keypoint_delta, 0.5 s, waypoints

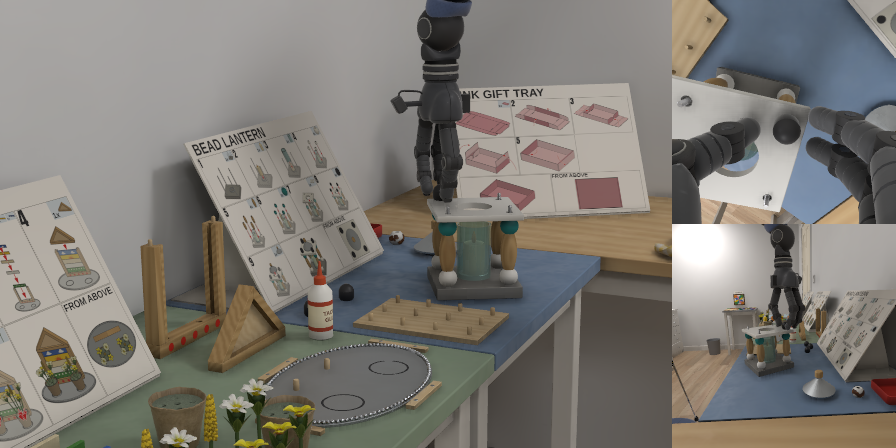R 171 369 1858, 1 100 -1, -20 1 98, 42, tips 0 -33 176, 15 31 178, -15 32 178. Base. Camera 538, 0 23 97, 100 2 0

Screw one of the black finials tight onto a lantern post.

R500500501498501508501501489t500505500i500495500m500495500 B500500500
